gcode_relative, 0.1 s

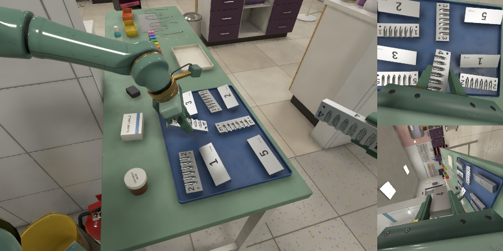R 539 -113 213, 50 86 -9, -5 -7 -100, 40. L 528 242 66, 28 -31 -91, -80 -59 -4, 39. Camera 180 40 473, 60 34 -72, 49 -87 0

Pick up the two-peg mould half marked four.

T1 G91 G1 X0.0 Y-0.1 Z0.0 A0.0 B0.0 C0.0 S30.2
T2 G91 G1 X-0.6 Y0.2 Z2.9 A3.3 B2.2 C-0.2 S0.0
